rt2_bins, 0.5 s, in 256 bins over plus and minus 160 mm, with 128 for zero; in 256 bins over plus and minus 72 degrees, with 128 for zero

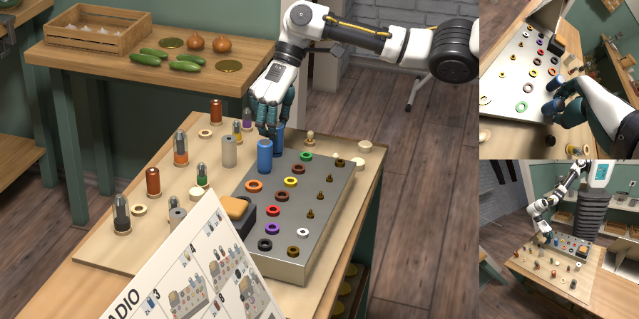R 524 -419 124, 0 -1 -100, 62 79 -1, 25, tips 14 25 124, 24 66 126, 6 65 125, -10 40 60, -21 40 55. Base. Camera 636 896 882, -2 -84 -53, -100 3 0

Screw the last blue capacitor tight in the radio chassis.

0 127 128 128 128 128 41 229 129 130 127 127 126 127 128 127 127 128 129 126 127 129 126 128 128 128
